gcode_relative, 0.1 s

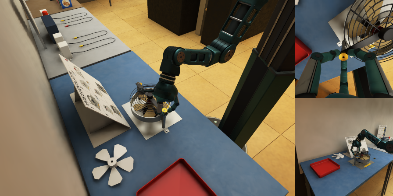R 469 238 134, 0 0 -100, -52 -85 0, 26, tips 0 -21 153, 19 11 152, -18 11 153. Base. Camera 546 717 717, -1 -69 -72, -100 5 -4

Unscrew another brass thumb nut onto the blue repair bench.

G91 G1 X0.3 Y0.4 Z0.2 A0.1 B-0.2 C-2.2 S18.4
M100 (thumb) 0.0 3.0 0.1
M100 (index) -1.9 -0.9 0.2
M100 (middle) 1.5 -2.3 0.1
